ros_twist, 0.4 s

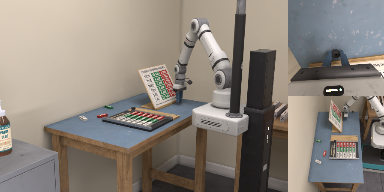R 520 -196 32, 1 0 -100, -4 100 0, 26. Base. Camera -915 1859 669, 63 -74 -24, -76 -65 0

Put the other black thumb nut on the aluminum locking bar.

twist: {linear: {x: -0.090, y: 0.175, z: 0.072}, angular: {x: -0.01, y: 0.00, z: 1.86}}
gripper: {position: 0.000}
cmd_vel: {linear: {x: 0.000, y: 0.000}, angular: {z: 0.000}}
